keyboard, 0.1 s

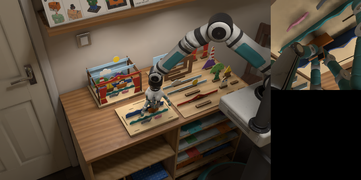R 68 1142 1162, -3 100 8, -43 -9 90, 1, tips 0 -7 146, 89 -29 145, 6 7 148, -6 7 148, -89 -29 145. Base. Camera 1213, -2 66 75, 100 3 0

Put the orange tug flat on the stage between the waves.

> f2 x1
